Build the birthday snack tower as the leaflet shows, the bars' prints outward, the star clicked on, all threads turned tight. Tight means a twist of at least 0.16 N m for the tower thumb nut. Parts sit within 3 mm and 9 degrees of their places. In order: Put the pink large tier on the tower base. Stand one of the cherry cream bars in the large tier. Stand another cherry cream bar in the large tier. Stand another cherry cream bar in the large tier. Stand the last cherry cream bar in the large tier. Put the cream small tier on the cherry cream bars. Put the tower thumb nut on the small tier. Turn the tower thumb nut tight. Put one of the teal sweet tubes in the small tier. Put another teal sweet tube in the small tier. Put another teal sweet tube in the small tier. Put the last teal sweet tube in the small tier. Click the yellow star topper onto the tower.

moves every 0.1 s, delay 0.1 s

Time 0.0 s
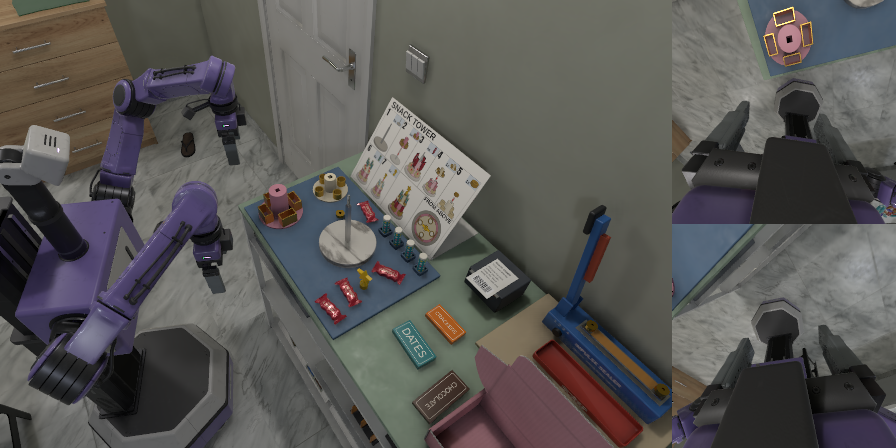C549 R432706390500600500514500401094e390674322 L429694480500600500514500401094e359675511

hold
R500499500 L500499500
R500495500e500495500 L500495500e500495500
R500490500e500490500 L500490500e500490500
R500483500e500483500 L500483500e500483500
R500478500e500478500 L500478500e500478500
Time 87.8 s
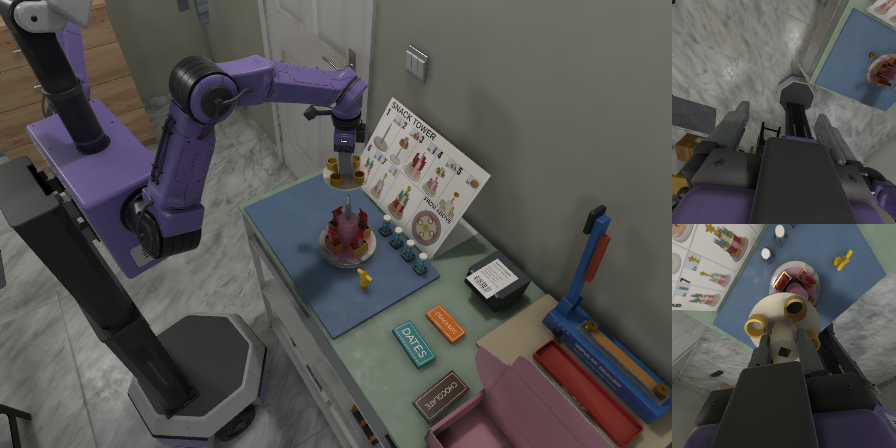C549 R503692461500600501486501401037e442605413 L405632540500600500567500426094e330612526

R505514476499524500500
R504514482500520500500
R503513487500514500500
R502510493500508500500
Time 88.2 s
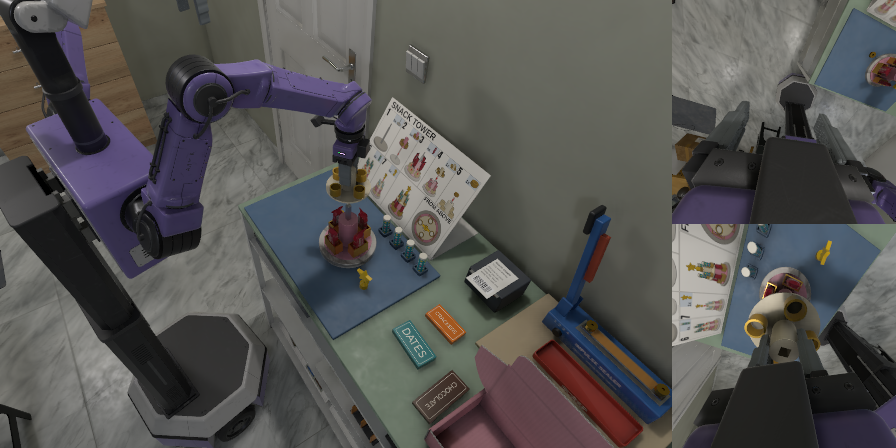C549 R505696453500600500462500408037e441605413 L405632540500600500567500426094e330612526

R501507496
R500505499
R500504500
R500504500
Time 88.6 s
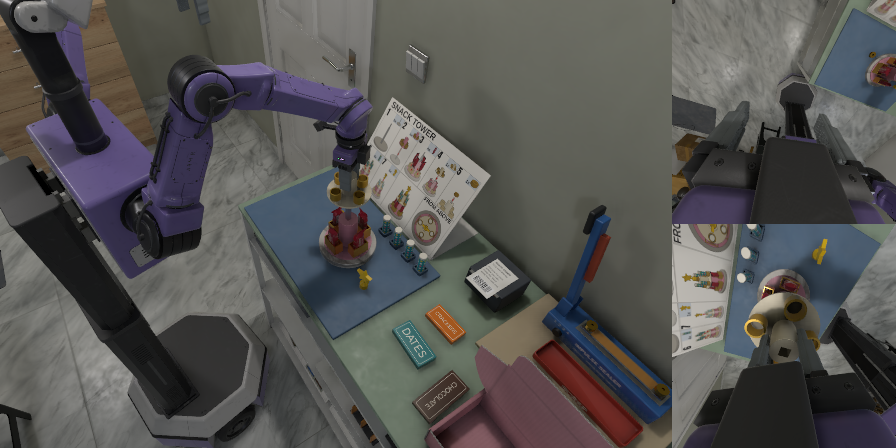C549 R506698452500600500457500410037e441605413 L405632540500600500567500426094e330612526

hold
hold
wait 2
R499505500
R499509500
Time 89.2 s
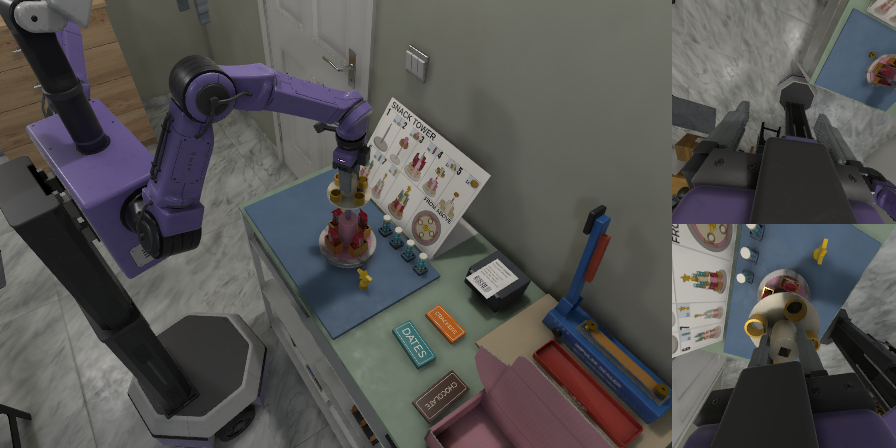C549 R506699452500600500457500410037e442605414 L405632540500600500567500426094e330612526

R499515500
R500517500
R500519500
R500520500500501499500
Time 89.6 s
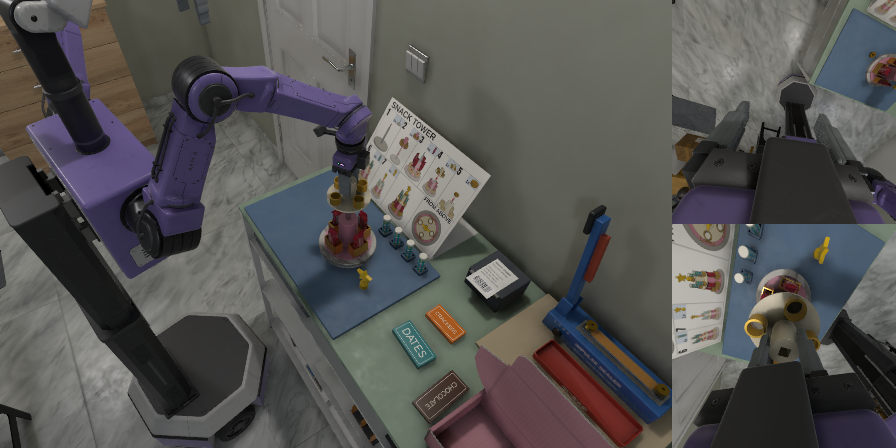C549 R505703452500600500457500410037e443606415 L405632540500600500567500426094e330612526

R500520500
R499521500
R499527499500500500500
R500533499
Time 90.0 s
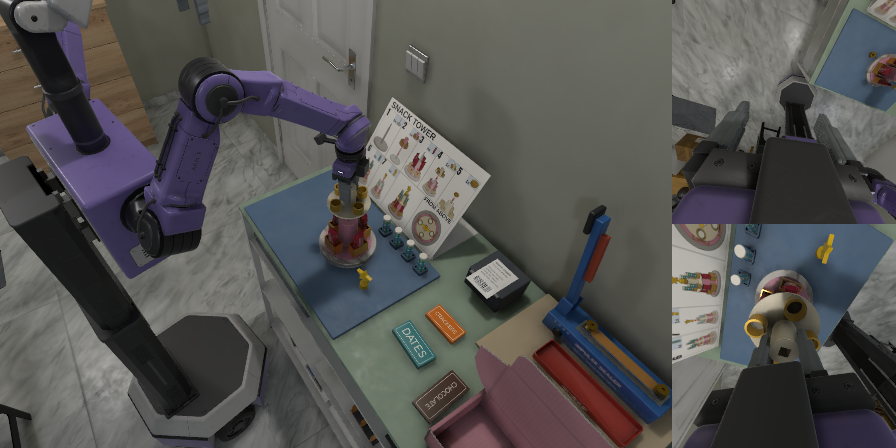C549 R505709452501600500456500410037e445608417 L405632540500600500567500426094e330612526

R500536499
R500533500
R500526500
R500517500
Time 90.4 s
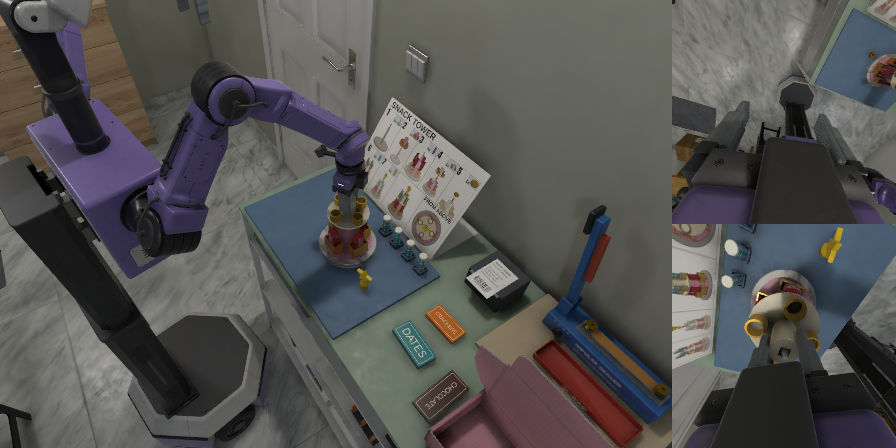C549 R505719452500600500457500410037e449611420 L405632540500600500567500426094e330612526

R500509500
hold
hold
hold
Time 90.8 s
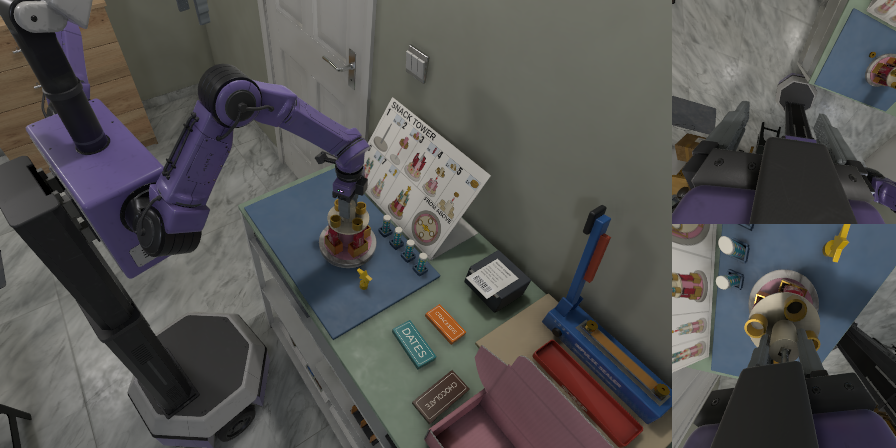C549 R505724452500600500457500410037e451613421 L405632540500600500567500426094e330612526

R500501500
hold
R500501500500500500525
hold
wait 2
